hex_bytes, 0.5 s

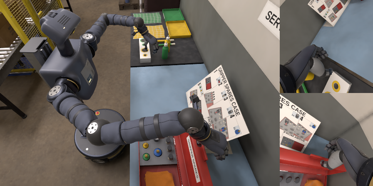R 236 597 213, 0 100 1, 98 0 -20, 40, tips 15 19 124, 21 74 126, 4 75 125, -13 75 121, -28 77 109. L 54 738 1004, 1 100 0, -85 1 53, 48, tips 15 -15 124, 21 -78 125, 4 -78 125, -13 -79 122, -28 -81 109. Base. Camera 880, -3 78 63, 100 4 0

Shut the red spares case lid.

7F17D891E80380180EBB68018627F78007947F87FD7A37FA8037987FA80079F8048008008008008008007FD800800800800800800800800800800800800800800800800800800
